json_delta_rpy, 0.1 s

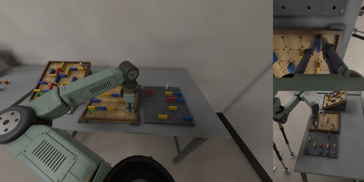R 586 56 48, 0 0 -100, -100 0 0, 22. Base. Camera 240 5 495, 74 4 -67, 6 -100 0

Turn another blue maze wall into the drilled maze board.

{"arm": {"position": {"x": 2.9, "y": -5.9, "z": 11.9}}}
